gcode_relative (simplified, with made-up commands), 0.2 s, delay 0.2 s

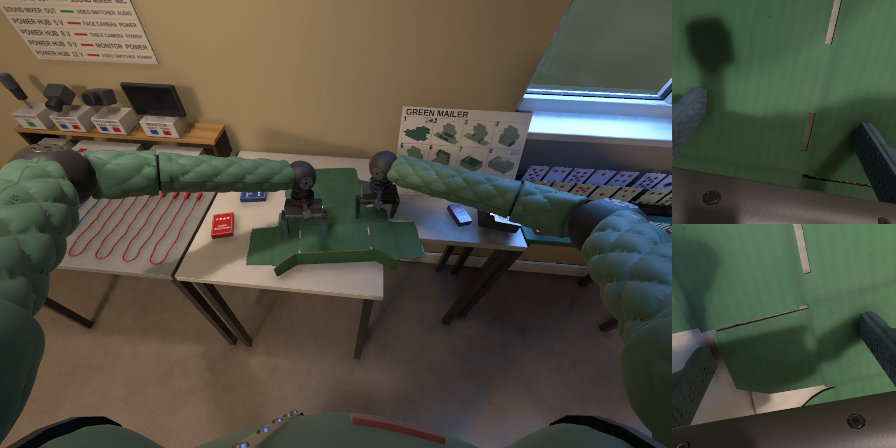R 790 -134 17, -1 3 -100, -3 100 3, 109. L 713 97 16, -20 0 -98, -1 100 0, 110. Base. Head 0 50. Camera 142 0 753, 64 0 -77, 0 -100 0

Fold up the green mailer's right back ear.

T1 G91 G1 X-0.3 Y0.7 Z-1.5 A-0.2 B0.0 C-0.3 S104.8
